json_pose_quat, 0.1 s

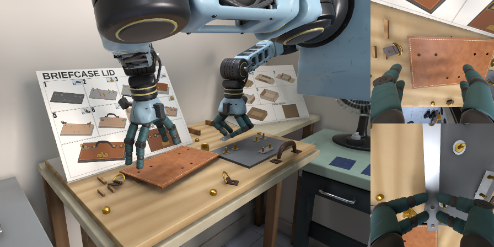R 358 19 56, 1 -1 -100, -98 -18 -1, 11, tips 19 -13 109, 19 14 110, -19 14 110, -19 -13 109. L 360 327 93, 3 -14 -99, 20 -97 15, 112, tips 19 66 131, 19 -66 131, -19 -65 131, -19 66 131. Base. Camera -135 660 314, 72 -64 -26, -67 -75 -1
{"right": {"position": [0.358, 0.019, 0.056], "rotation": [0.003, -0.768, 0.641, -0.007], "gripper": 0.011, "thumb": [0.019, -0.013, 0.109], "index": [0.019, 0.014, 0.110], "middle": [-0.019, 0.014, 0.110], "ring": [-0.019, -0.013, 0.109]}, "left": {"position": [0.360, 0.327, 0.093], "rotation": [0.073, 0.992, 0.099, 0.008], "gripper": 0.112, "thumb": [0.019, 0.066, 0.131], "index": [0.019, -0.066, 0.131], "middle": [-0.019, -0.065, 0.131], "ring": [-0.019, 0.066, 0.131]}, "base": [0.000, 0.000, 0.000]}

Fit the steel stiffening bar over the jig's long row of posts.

{"right": {"position": [0.328, 0.031, 0.052], "rotation": [-0.002, -0.724, 0.689, -0.005], "gripper": 0.000, "thumb": [0.019, 0.001, 0.097], "index": [0.019, -0.007, 0.091], "middle": [-0.019, -0.007, 0.091], "ring": [-0.019, 0.007, 0.091]}, "left": {"position": [0.360, 0.326, 0.093], "middle": [-0.019, -0.066, 0.131]}}
